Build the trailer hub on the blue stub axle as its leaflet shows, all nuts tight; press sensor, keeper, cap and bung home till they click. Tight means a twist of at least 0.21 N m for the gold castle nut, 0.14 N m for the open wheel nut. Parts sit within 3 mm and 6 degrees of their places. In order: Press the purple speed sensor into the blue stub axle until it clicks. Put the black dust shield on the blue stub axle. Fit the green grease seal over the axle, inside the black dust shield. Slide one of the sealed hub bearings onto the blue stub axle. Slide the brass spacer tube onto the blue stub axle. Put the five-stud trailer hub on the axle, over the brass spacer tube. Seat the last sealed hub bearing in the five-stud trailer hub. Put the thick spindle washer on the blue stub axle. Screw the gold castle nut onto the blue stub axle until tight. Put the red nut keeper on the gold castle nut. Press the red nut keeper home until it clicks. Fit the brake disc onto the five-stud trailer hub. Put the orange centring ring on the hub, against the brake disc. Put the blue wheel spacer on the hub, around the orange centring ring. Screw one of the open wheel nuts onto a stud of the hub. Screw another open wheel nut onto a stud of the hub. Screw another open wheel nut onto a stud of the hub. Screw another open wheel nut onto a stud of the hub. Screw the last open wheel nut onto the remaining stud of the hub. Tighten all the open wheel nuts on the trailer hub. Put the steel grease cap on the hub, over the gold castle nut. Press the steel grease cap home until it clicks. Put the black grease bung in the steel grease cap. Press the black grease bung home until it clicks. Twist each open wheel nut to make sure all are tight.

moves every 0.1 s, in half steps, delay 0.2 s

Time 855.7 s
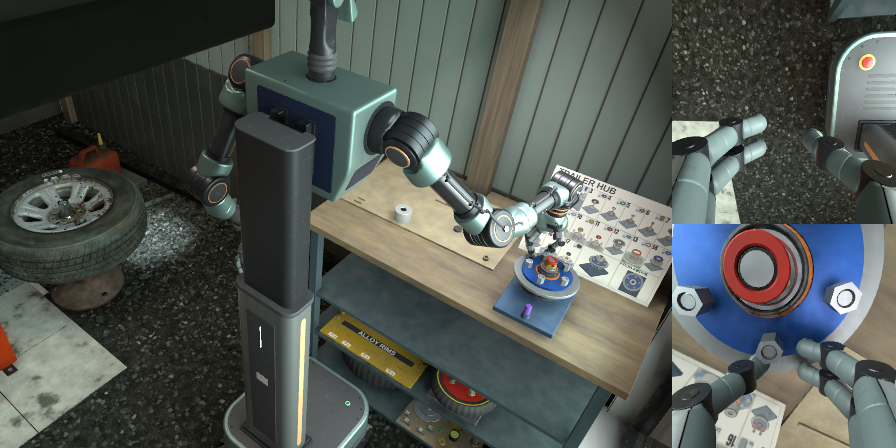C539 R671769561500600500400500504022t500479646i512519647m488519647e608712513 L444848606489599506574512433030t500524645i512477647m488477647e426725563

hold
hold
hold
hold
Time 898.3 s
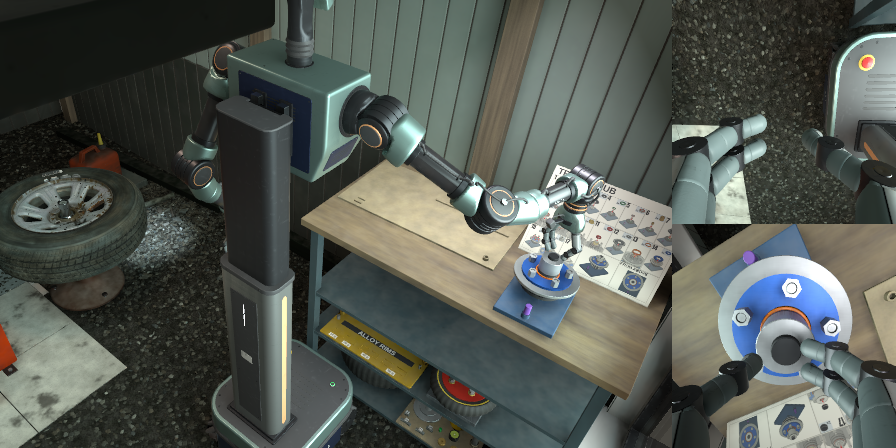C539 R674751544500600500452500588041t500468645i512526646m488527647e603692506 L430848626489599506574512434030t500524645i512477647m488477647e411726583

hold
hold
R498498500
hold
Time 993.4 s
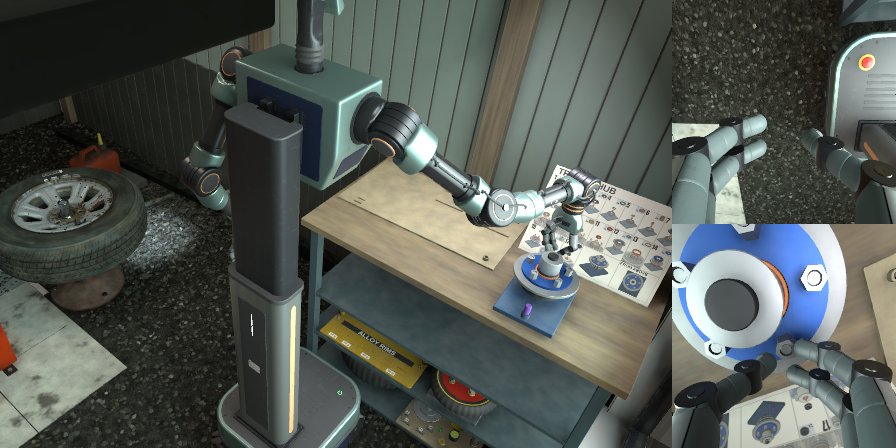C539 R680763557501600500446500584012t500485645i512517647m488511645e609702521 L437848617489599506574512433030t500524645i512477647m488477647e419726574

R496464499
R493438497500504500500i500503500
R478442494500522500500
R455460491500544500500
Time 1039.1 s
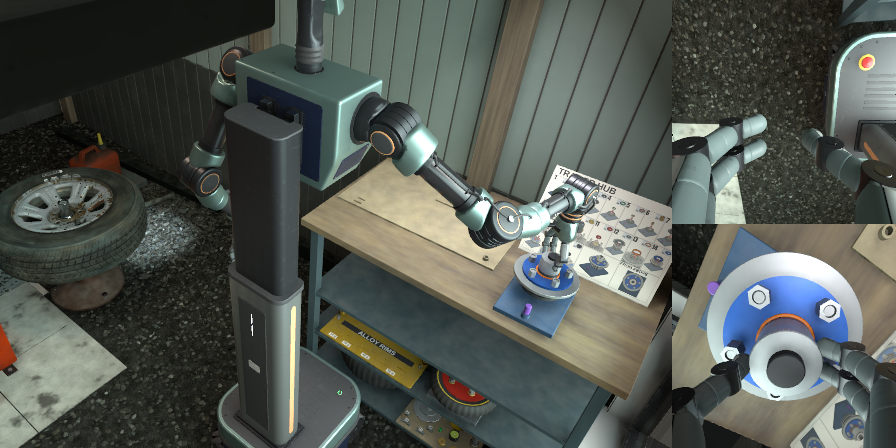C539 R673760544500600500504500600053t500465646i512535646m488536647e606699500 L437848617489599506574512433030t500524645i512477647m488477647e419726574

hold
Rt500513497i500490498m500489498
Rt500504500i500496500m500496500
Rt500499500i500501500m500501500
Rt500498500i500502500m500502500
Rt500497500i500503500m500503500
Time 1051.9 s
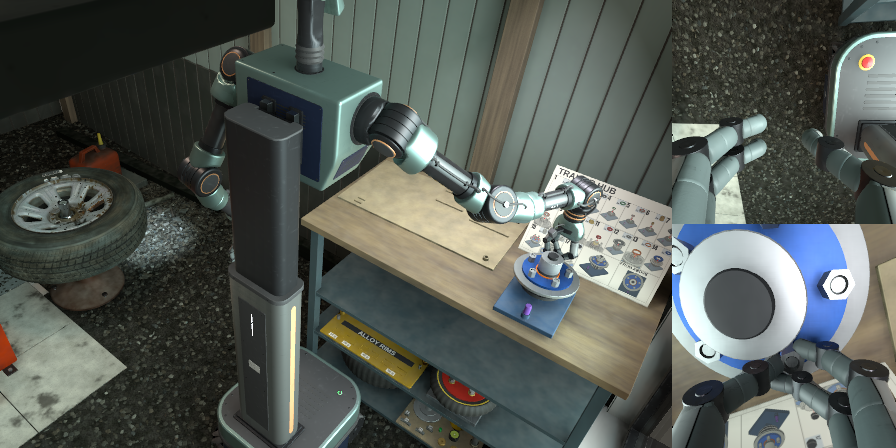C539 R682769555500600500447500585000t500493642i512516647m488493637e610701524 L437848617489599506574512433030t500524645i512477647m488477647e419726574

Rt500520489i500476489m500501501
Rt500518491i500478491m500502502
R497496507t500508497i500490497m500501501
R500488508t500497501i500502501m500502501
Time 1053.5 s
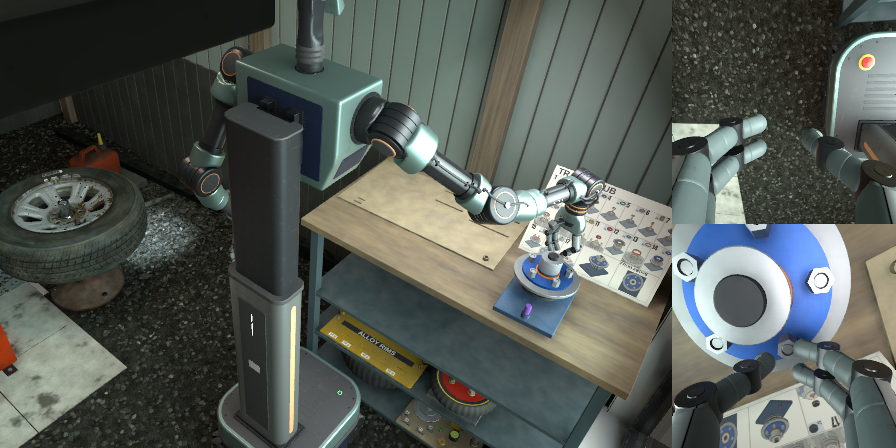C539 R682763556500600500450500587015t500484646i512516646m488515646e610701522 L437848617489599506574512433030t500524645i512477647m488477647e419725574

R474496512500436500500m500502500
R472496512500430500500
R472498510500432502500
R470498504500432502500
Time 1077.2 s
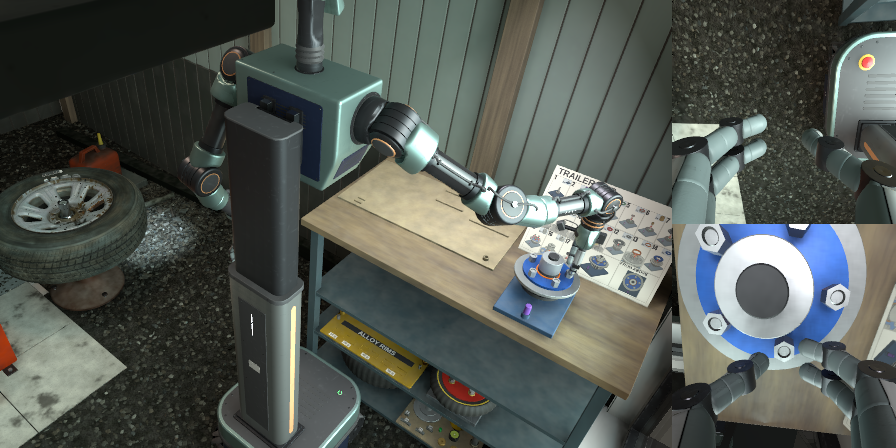C539 R687764540499600500542500591025t500479646i512520647m488520646e612696515 L437848617489599506574512433030t500524645i512477647m488477647e419725574

R498514500
hold
hold
hold
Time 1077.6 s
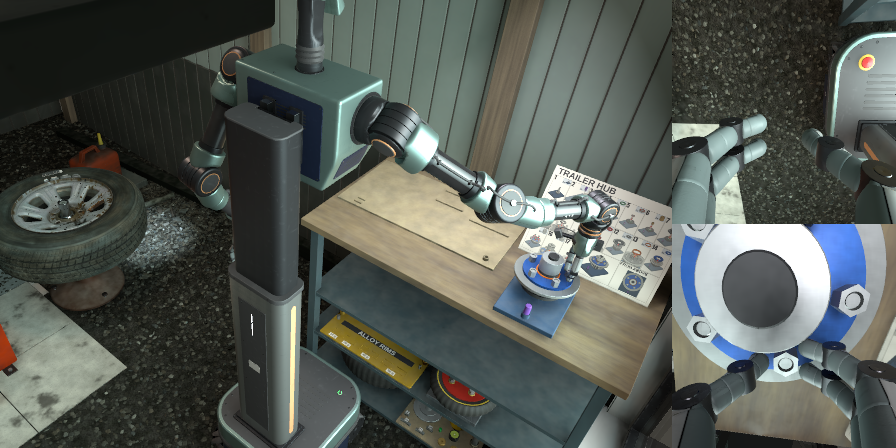C539 R687769540499600500541500591025t500479646i512520647m488520646e612697518 L437848617489599506574512433030t500524645i512477647m488477647e419726574

hold
Rt500505500i500496500m500496500
Rt500506500i500490500m500490500
Rt500506500i500495500m500493500
Rt500506500i500498500m500495500
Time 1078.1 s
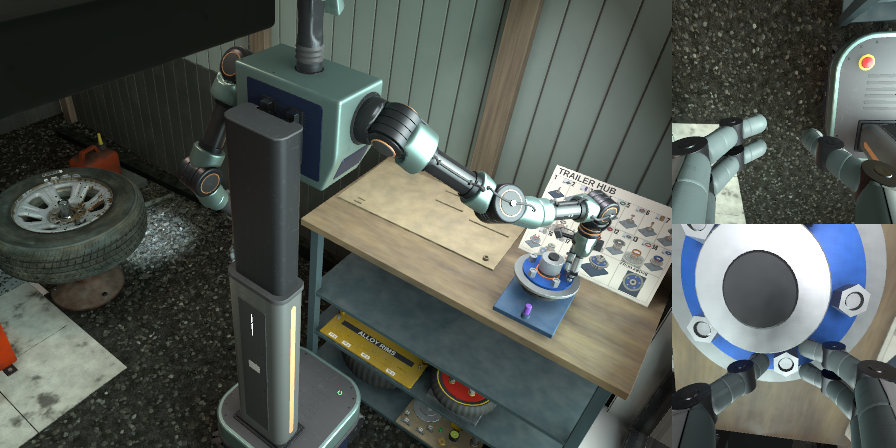C539 R687769540499600500541500591023t500480646i512520647m488520646e612697518 L437848617489599506574512433030t500524645i512477647m488477647e419726574

Rt500507497i500495498m500496498
Rt500521489i500483493m500485493
Rt500531480i500473487m500475487
Rt500530481i500473486m500478489
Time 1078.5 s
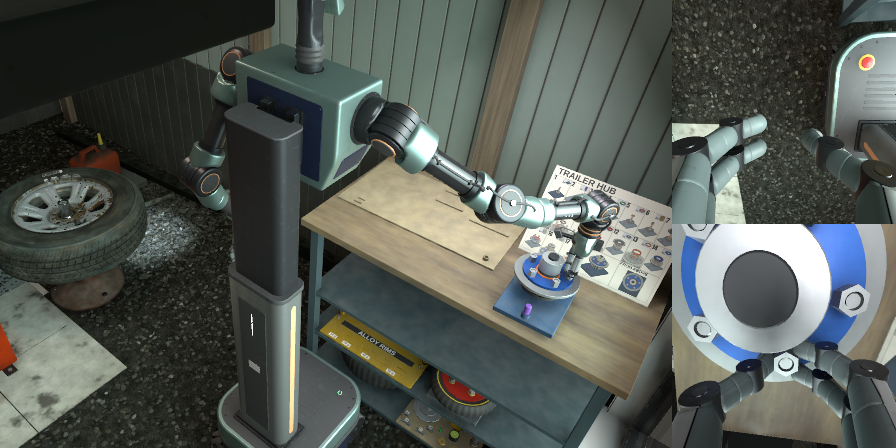C539 R687769540499600500541500591009t500487646i512514646m488512646e612697518 L437848617489599506574512433030t500524645i512477647m488477647e419726574

Rt500528483i500475488m500480491
Rt500529482i500474487m500480490
Rt500532479i500471484m500477488
R498498498498504500500
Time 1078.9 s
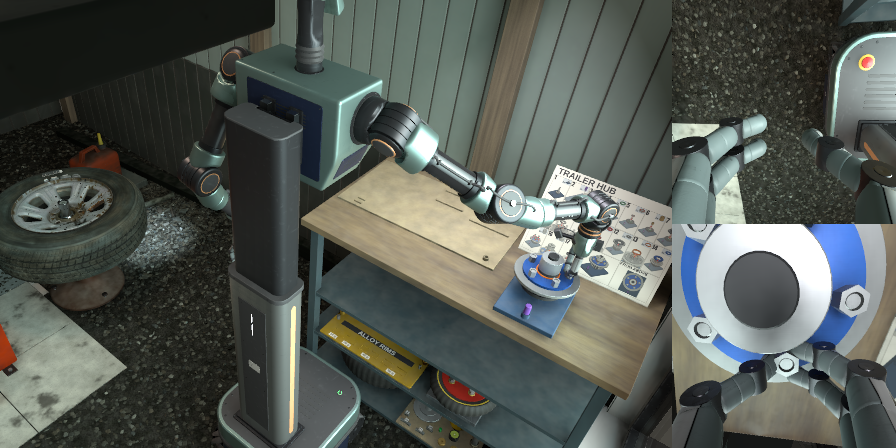C539 R687769540499600500541500591005t500489644i512513646m488509645e612697518 L437848617489599506574512433030t500524645i512477647m488477647e419726574

R498498498498510500500t500531480
R498496498500520500500i500471485m500478488
R498498498500526500500
R498498500498528500500
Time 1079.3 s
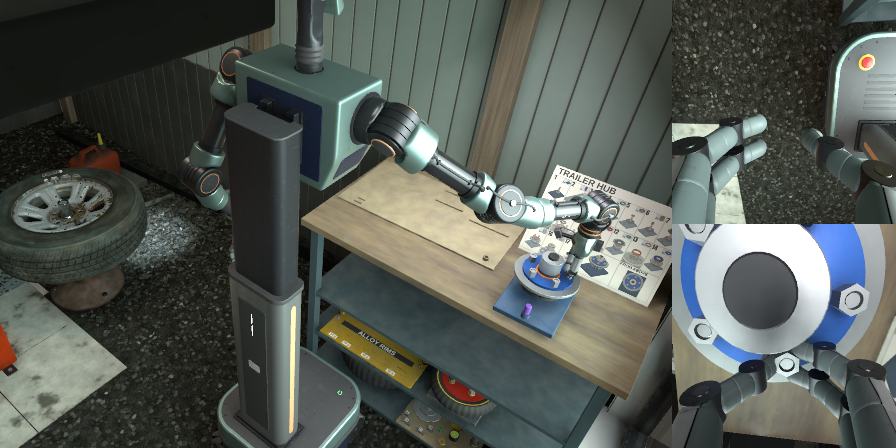C539 R687769539499600500543500590005t500489644i512513646m488509645e612697518 L437848617489599506574512433030t500524645i512477647m488477647e419725574

R498498500498526500500
R498498500500524500500
R498498500500524500500
R500498500498524500500
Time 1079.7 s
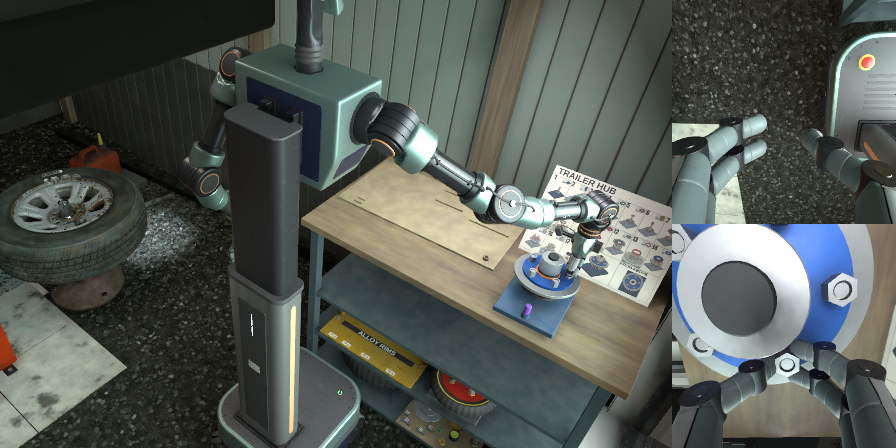C539 R687769539500600500559500581006t500488644i512513646m488509645e612697518 L437848617490599506574512433030t500524645i512477647m488477647e419725574

R500498502498524500500
R500498502498524500500
R498498500500522500500i500473486m500477488
R498498500500516500500t500530481i500474486m500478488
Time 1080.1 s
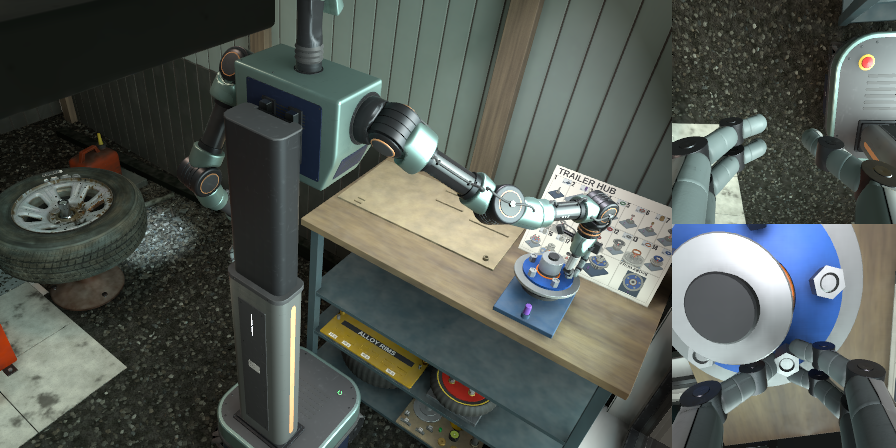C539 R687769539500600500571500570004t500489644i512512646m488509645e612697517 L437848617490599506574512433030t500524645i512477647m488477647e419726574

hold
Rt500529482i500475487m500478489
R500498502
hold
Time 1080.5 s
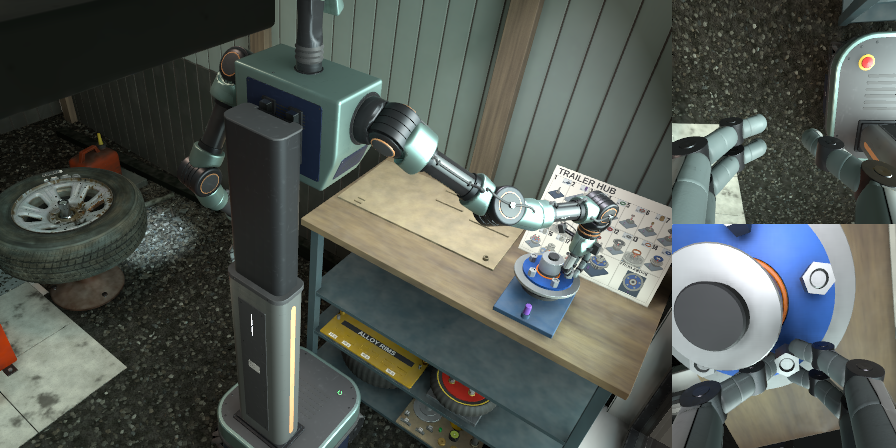C539 R687769539500600501578499563005t500489644i512512647m488509645e612698516 L437848617490599506574512433030t500524645i512477647m488477647e419726574

Rt500528483i500475487m500479489
R500496502t500522488i500481491m500484492
R500482502t500508497i500493498m500494498
R500466502t500499500i500501500m500501500
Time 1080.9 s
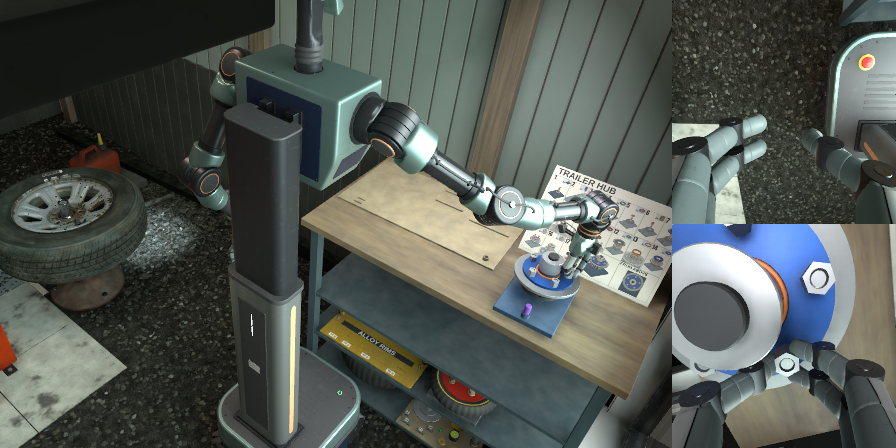C539 R687769539500600501578500562006t500488644i512513647m488509645e612698517 L437848617490599506574512433030t500524645i512477647m488477647e419726574

R500460502
R496462501
R494480499i500502500m500503501
R496490499t500498501m500503501
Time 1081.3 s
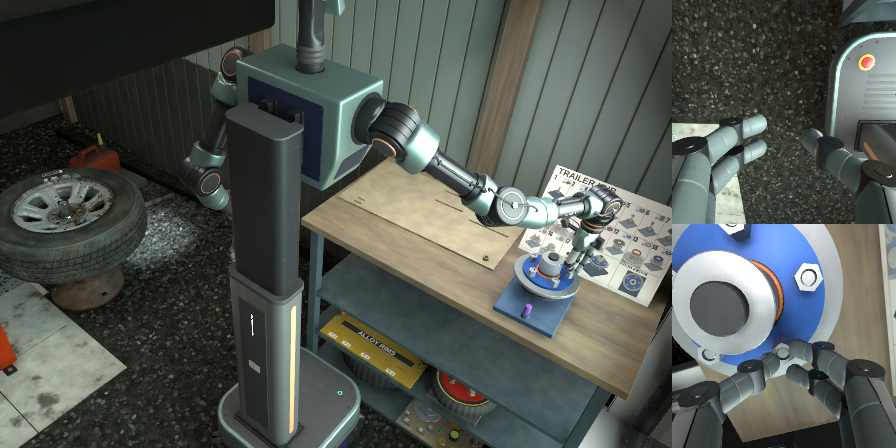C539 R687764540500600500578500562007t500487644i512513647m488509645e612697515 L437848617489599506574512433030t500524645i512477647m488477647e419725574

Rm500503501
Rm500503501
hold
Rt500499500
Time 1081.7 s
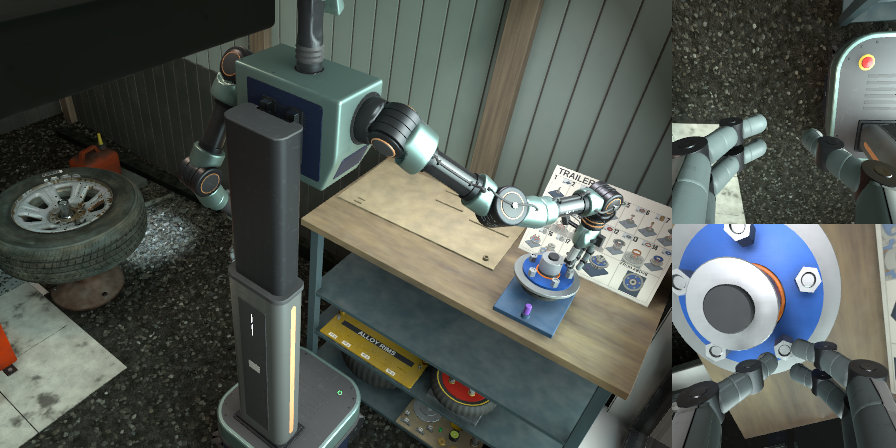C539 R687762540500600500579500562011t500486645i512514647m488512646e612696514 L437848617489599506574512433030t500524645i512477647m488477647e419725574

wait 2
R496464501t500493500i500506500m500507500
R494434501500496500500
R489440504500476500500t500495500m500505500
R481468508500452500500
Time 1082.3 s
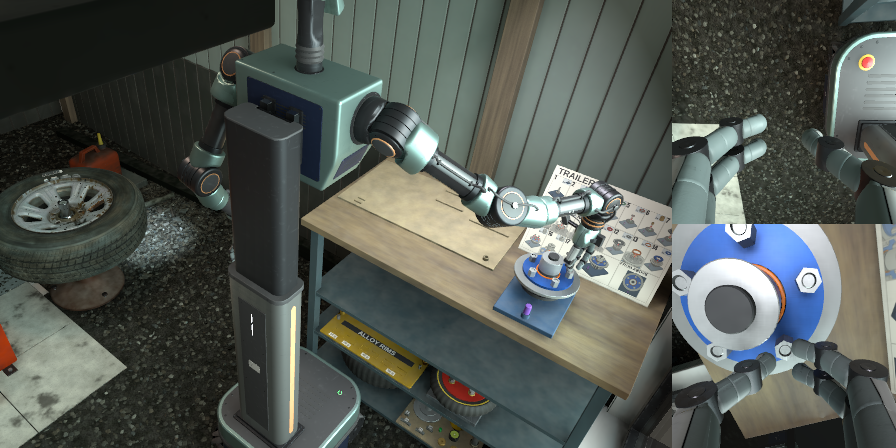C539 R687760540499600500578500562015t500483645i512515647m488515647e612696513 L437848617489599506574512433030t500524645i512477647m488477647e419726574

R480488511500436500500
R484494510500430500500
R482498512500430500500
R481498514500430500500
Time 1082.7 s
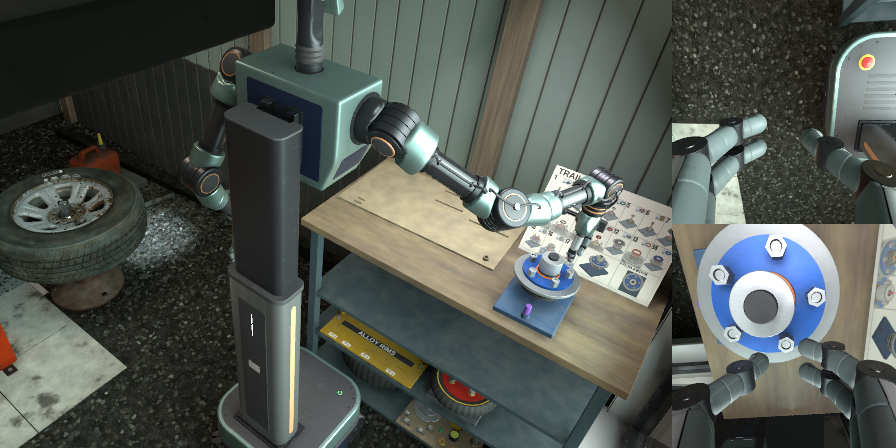C539 R684752541500600500557500582024t500479645i512520647m488520647e612695509 L437848617489599506574512433030t500524645i512477647m488477647e419726574

R478496513500428500500
R478496513500430500500
R478496513500430500500
R478498513500428500500
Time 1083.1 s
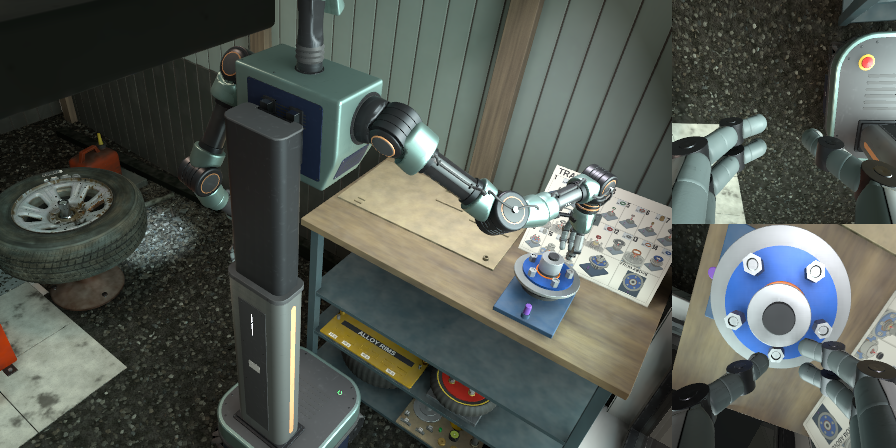C539 R681752544500600500509500600025t500478645i512520647m488520647e611697507 L437848617489599506574512433030t500524645i512477647m488477647e419726574

R478498513502428500500
R478498513502430500500
R478496513500430500500
R478496513500430500500
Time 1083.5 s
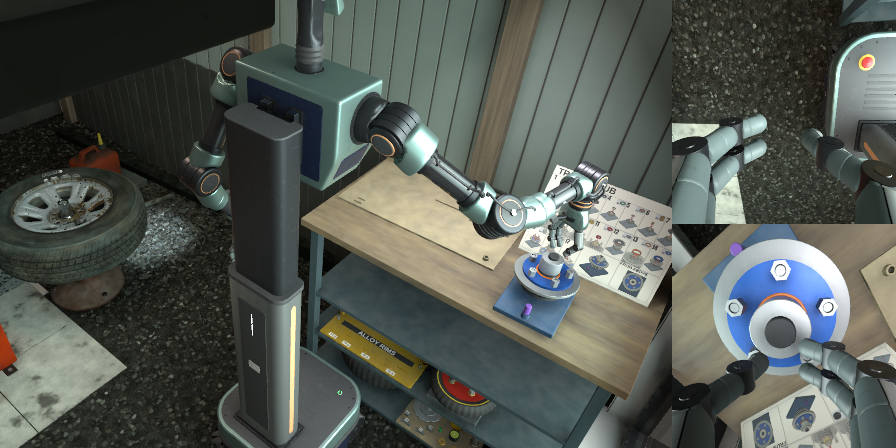C539 R677752547500600500458500591025t500478645i512520647m488520647e609698505 L437848617489599506574512433030t500524645i512477647m488477647e419726574

R478498513500430500500
R480498512500428500500
R478498513500428500500
R478498513500430500500
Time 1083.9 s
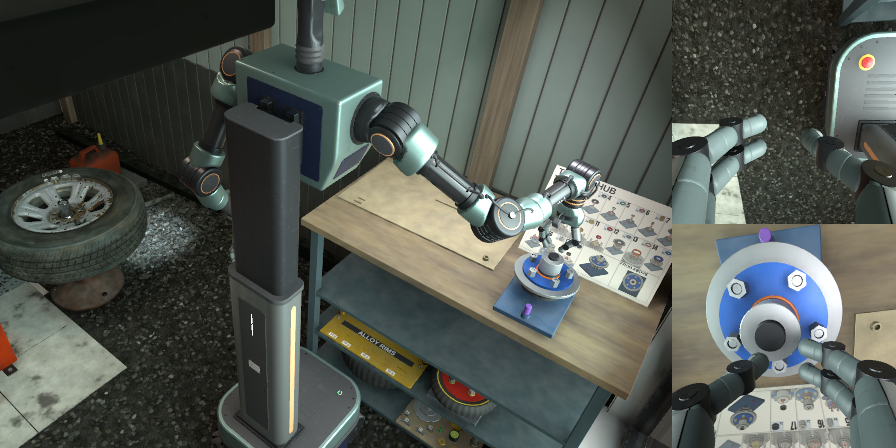C539 R673752550500600500419500559025t500478645i512520647m488520647e608699504 L437848617489599506574512433030t500524645i512477647m488477647e419726574

R478498513500430500500
R480496512500430500500
R482496510500430500500
R484500510500430500500
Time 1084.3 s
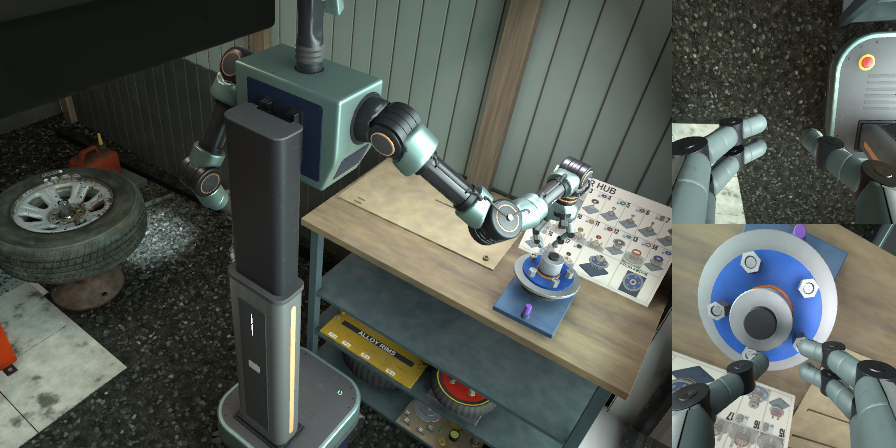C539 R669752553500600500401500511025t500478645i512520647m488520647e607700503 L437848617489599506574512433030t500524645i512477647m488477647e419726574

R484510510500438500500
R482522512500450500500
R485540507500470500500
R492550502
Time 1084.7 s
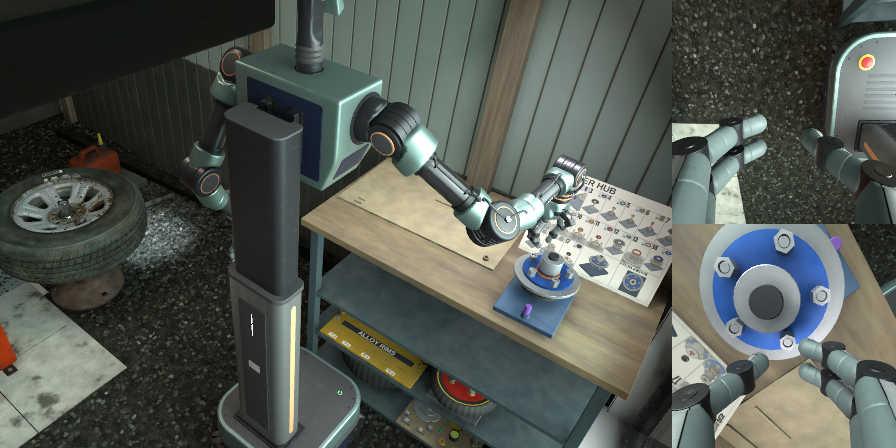C539 R666753555500600500407500463025t500478645i512520647m488520647e606702503 L437848617489599506574512433030t500524645i512477647m488477647e419726574

R496538499
R498512498500500500500
hold
R498496500
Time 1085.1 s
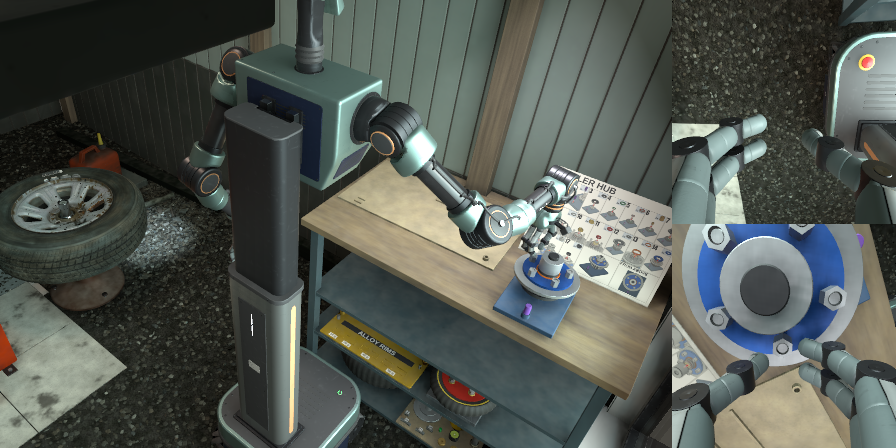C539 R664762556500600500413500451025t500478645i512520647m488520647e603706505 L437848617489599506574512433030t500524645i512477647m488477647e419726574

R498500500
R500514502500502500500
R500526502500504500500
R500530502500504500500
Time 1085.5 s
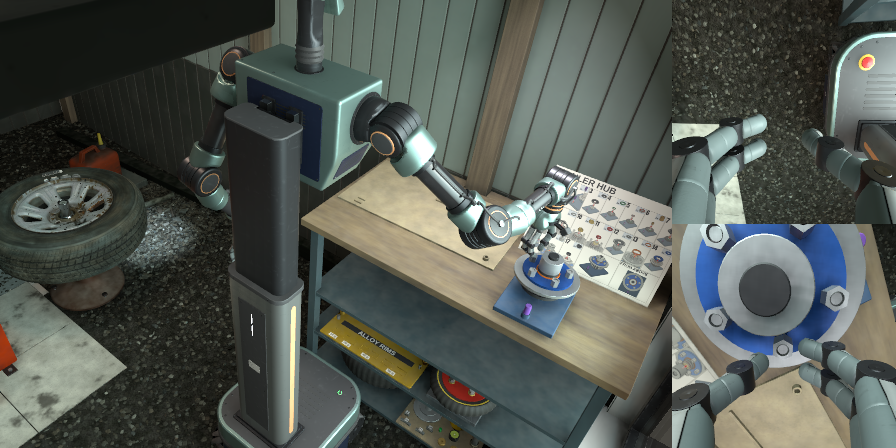C539 R664763556500600500413500451025t500478645i512520647m488520647e603706506 L437848617489599506574512433030t500524645i512477647m488477647e419725574

R498526500
R498516500
hold
hold
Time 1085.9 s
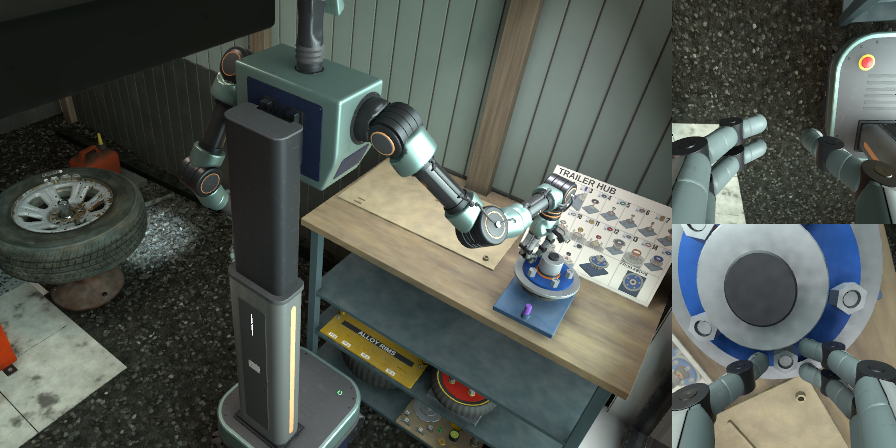C539 R665769557499600500412499453025t500478645i512520647m488520647e602708508 L437848617489599506574512433030t500524645i512477647m488477647e419726574

hold
R498496498t500508500i500495500m500495500
Rt500510500
Rt500505500i500495500m500495500
Rt500499500i500494500m500495500
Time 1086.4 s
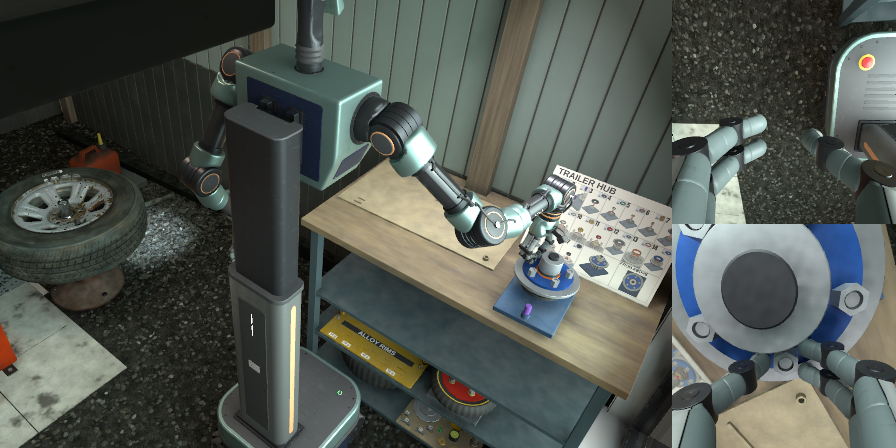C539 R665769556500600500412500453019t500482645i512518647m488518647e602709509 L437848617489599506574512433030t500524645i512477647m488477647e419726574

R498498498i500500499m500495500
Rt500512496i500492497m500492497
Rt500520491i500487494m500488494
Rt500519492
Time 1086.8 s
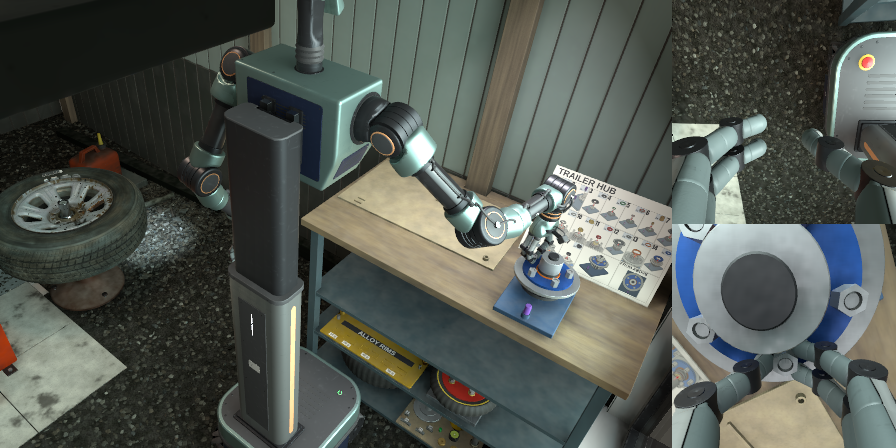C539 R665769556500600500412499453013t500484645i512515647m488512647e602708509 L437848617489599506574512433030t500524645i512477647m488477647e419726574

Rt500519491i500485494m500489495
Rt500522488i500482492m500486493
Rt500523487i500480491m500484492
Rt500524487
Rt500524486
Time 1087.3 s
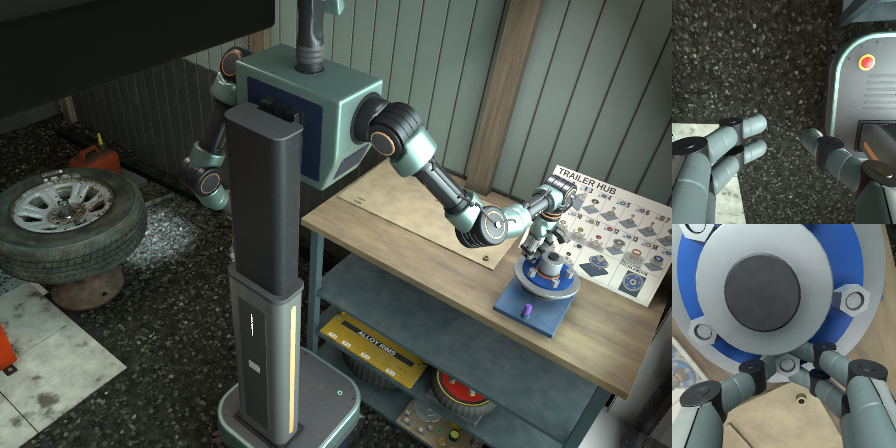C539 R665769556499600499412499453006t500488644i512513646m488510645e602708509 L437848617489599506574512433030t500524645i512477647m488477647e419726574

Rt500525486i500479490m500483492
R496496499502504500500t500527484i500477489m500481490
R498496498502512498500t500529481i500476487m500479488
R498496500502518498500t500530480i500475487m500478488
R498496500502522498500t500531479i500474486m500477487
R496496499502524500500
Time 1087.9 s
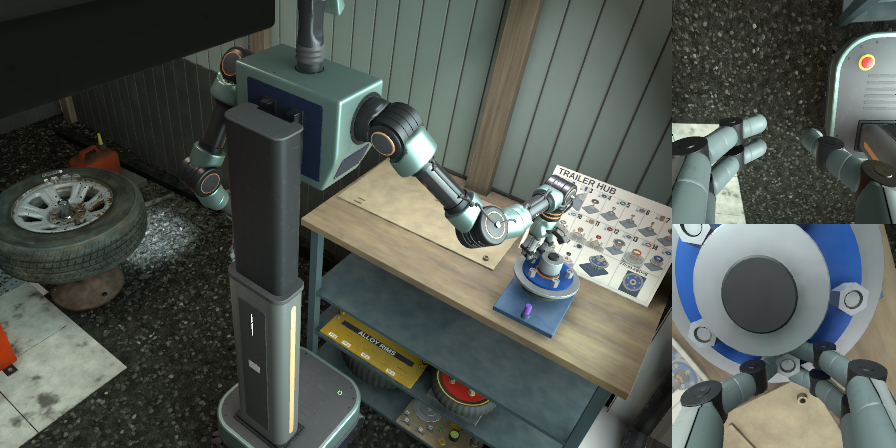C539 R665769556499600500410499456005t500489644i512513646m488510645e602708509 L437848617489599506574512433030t500524645i512477647m488477647e419726574

R496496499502524498500
R496496499500524498500
R496496499500524498500
R496496499502524500500
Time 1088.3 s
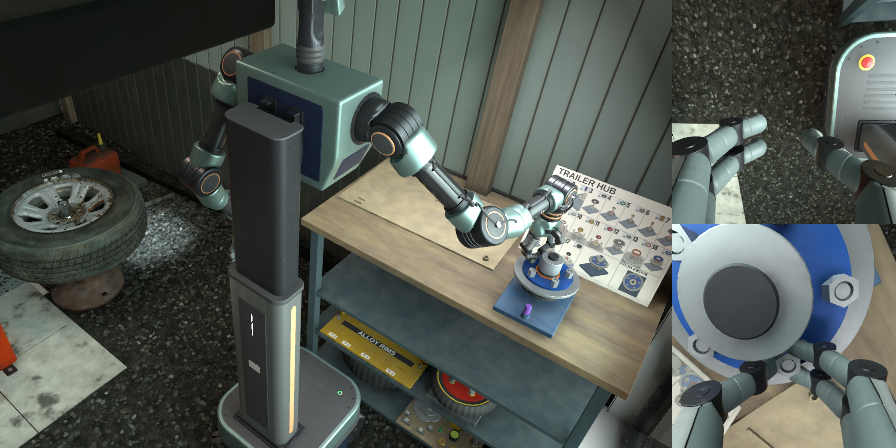C539 R665769556499600500405499470005t500489644i512513646m488511645e602708508 L437848617489599506574512433030t500524645i512477647m488477647e419726574

R496498499502526498500t500531479i500473486m500476487
R496498499502520498500
hold
Rt500526483m500487491
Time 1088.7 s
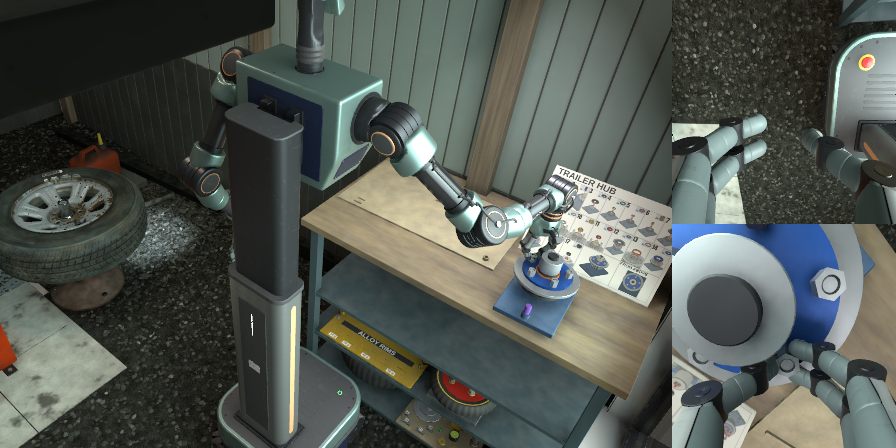C539 R665769556499600500401499486003t500491643i512512646m488510645e602708509 L437848617489599506574512433030t500524645i512477647m488477647e419725574

R512490508503500495500t500509496i500481490m500496499 L500498498
Rt500504499i500489495
Rt500499503i500495499m500498501
Rt500481513i500510507m500511507
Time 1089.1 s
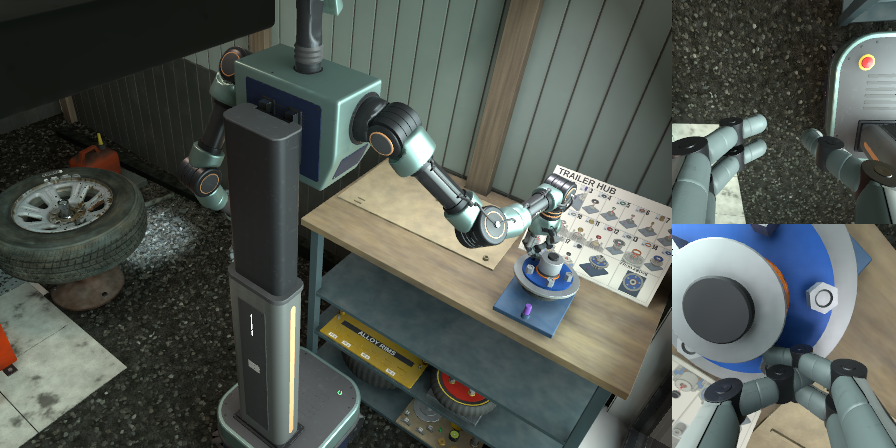C539 R666768556501600500401501489000t500517628i512491635m488489634e602708509 L437848617490599506574512433030t500524645i512477647m488477647e419726574

Rt500473516i500517508m500518509
Rt500474516i500518508m500520509
R498494498t500477516i500515506m500516507
R498482498t500472514i500522505m500522505
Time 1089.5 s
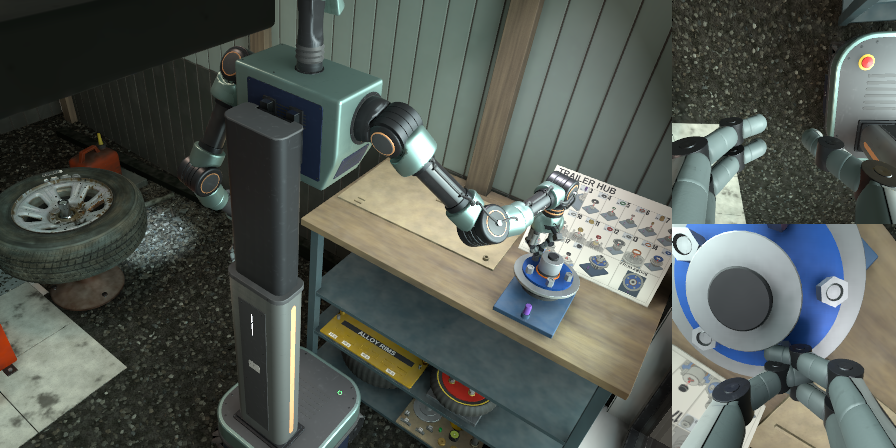C539 R667767557501600501401501489000t500516630i512493640m488492639e603708509 L437848617489599506574512433030t500524645i512477647m488477647e419725574

R498470498t500482506i500516503
R498466500t500487503i500509501m500509501
R498470500t500495500
R496482499i500501501
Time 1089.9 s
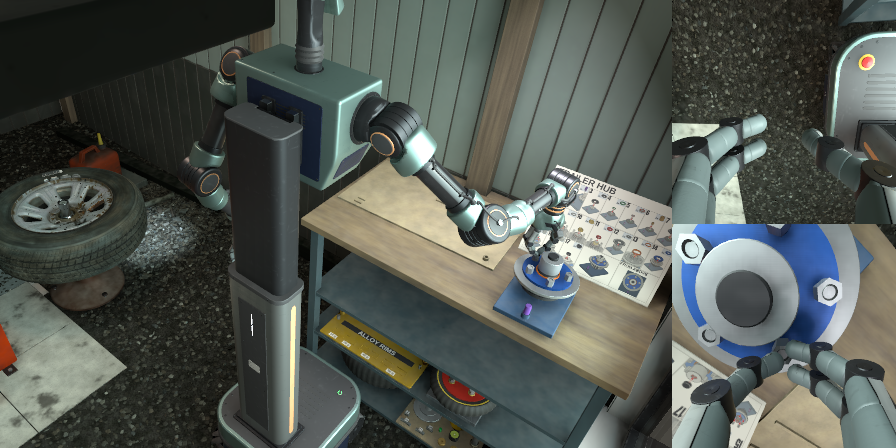C539 R667763557501600501401502489007t500489646i512512645m488513645e603706508 L437848617489599506574512433030t500524645i512477647m488477647e419725574

R498490498i500500501
hold
Rt500501499i500499500m500499501
Ri500499500
